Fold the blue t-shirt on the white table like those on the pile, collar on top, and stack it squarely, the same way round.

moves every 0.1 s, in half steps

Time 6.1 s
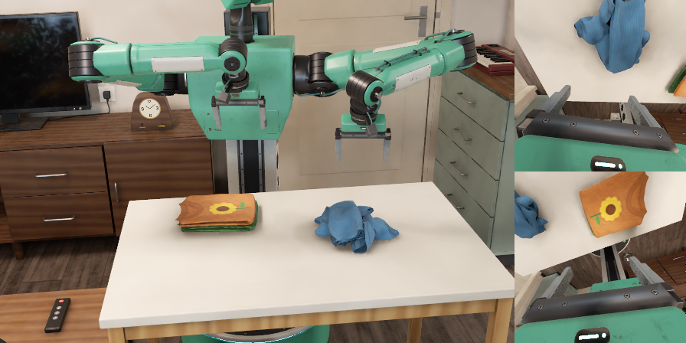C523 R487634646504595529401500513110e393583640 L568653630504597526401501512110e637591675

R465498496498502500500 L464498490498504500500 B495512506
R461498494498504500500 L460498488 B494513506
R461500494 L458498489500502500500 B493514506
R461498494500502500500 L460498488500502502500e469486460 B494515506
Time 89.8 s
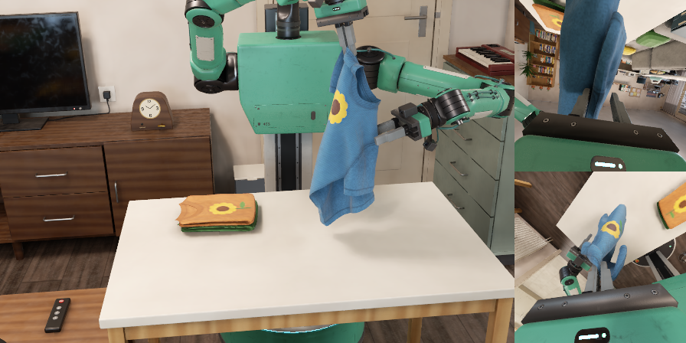C523 R555579607523597497414522545004e467552658 L567628601407526475526500403040e674631688

L498498502
L499498504500500498480
L498498502
hold
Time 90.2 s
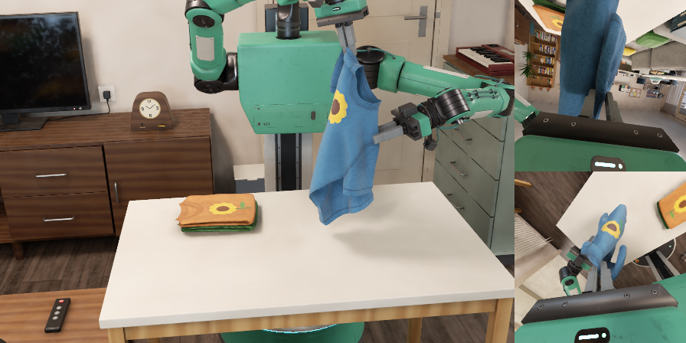C523 R555579607523597497414522545004e467552658 L568628601407527475526500403020e674630688

hold
L498498502500500500490
L498498502500500500490
L498496502498500500495
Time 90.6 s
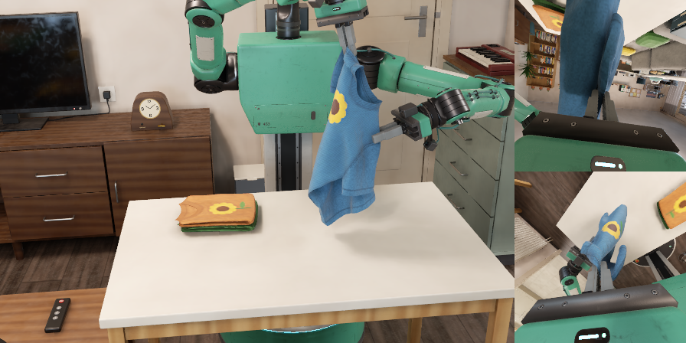C523 R555579607523597497414522545004e467552658 L568628601407527475526500403009e674630688

L498496502498500500495
L497498505500500500500
hold
L498498502
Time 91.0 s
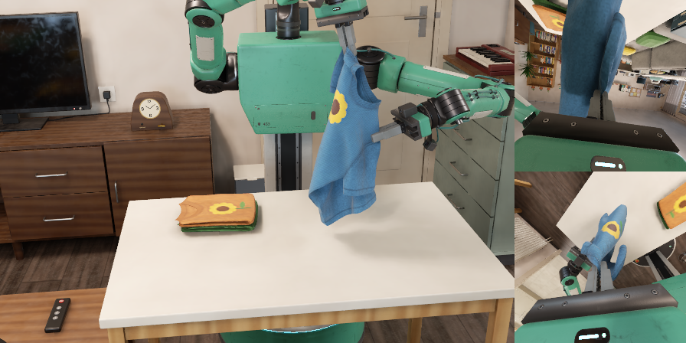C523 R555579607523597497414522545004e467552658 L567628601407526475526500403003e674631688

hold
hold
hold
hold
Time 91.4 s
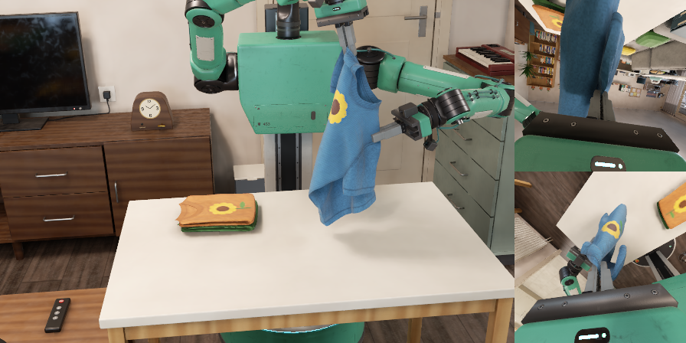C523 R555579607523597497414522545004e467552658 L568628601407526475526500403003e674631688

hold
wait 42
R493500507498490500500 L499494508501500496500
R488502512496478501500 L500488512502502489500
R484502515494474501500e486502498 L500486514502502488500
